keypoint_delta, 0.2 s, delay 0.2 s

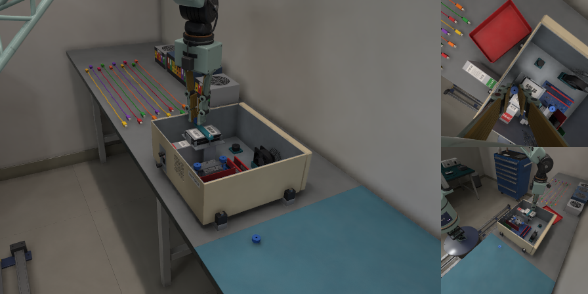R -50 546 1087, 0 100 0, 83 0 -55, 21. Base. Camera 1512, 2 52 85, 100 -5 0

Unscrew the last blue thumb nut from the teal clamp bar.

R500496499506499526495500475
